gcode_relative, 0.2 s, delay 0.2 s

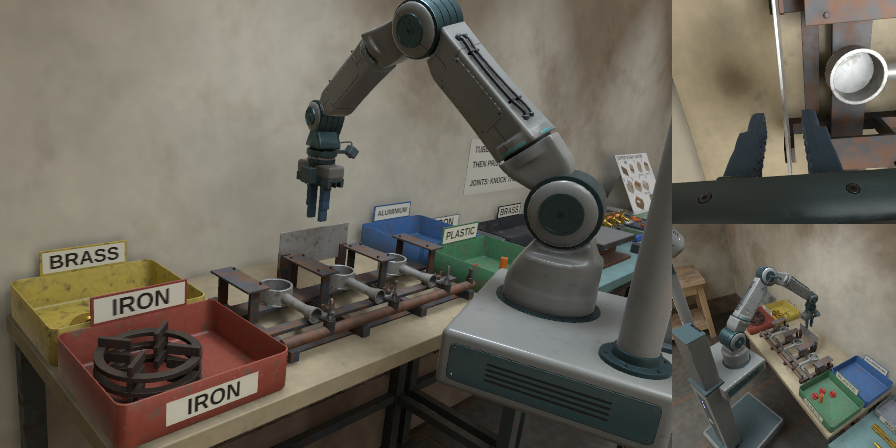R 600 -152 143, 0 -1 -100, -95 31 -1, 28. Base. Camera -30 960 470, 44 -86 -26, -87 -48 9

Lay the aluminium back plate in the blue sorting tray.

G91 G1 X0.0 Y0.0 Z-17.0
